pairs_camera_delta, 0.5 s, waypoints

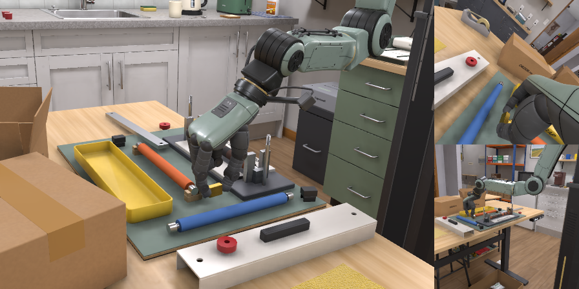R -2 74 831, -8 91 41, -84 16 -52, 10, tips 20 36 148, 21 77 150, 8 54 76, -13 51 67. Base. Camera 421, 5 -93 -36

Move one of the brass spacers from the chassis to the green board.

position x=+0 y=+5 z=+2 rotation rx=-0.4 ry=-0.1 rz=+0.4 grip=-10 thumb thumb_x=+2 thumb_y=+6 thumb_z=-1 index index_x=+0 index_y=-7 index_z=-1 middle middle_x=+0 middle_y=+1 middle_z=-1 ring ring_x=+0 ring_y=+1 ring_z=+0 | base forward=+0 left=+0 turn_left=+0.0
